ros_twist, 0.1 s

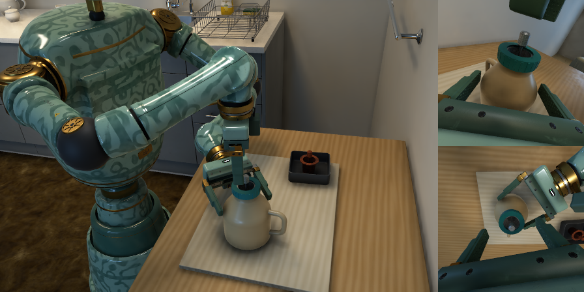R 539 -110 216, 1 1 -100, -47 88 0, 90. L 538 -96 104, 78 -57 -26, -59 -81 0, 110. Base. Camera 889 -693 699, -47 70 -54, 85 53 -6

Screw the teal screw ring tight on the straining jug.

right_twist: {linear: {x: -0.095, y: -0.029, z: 0.093}, angular: {x: 0.03, y: 0.03, z: 0.55}}
right_gripper: {position: 0.090}
left_twist: {linear: {x: -0.133, y: 0.099, z: 0.112}, angular: {x: 0.00, y: 0.00, z: 0.00}}
left_gripper: {position: 0.110}
cmd_vel: {linear: {x: 0.000, y: 0.000}, angular: {z: 0.00}}
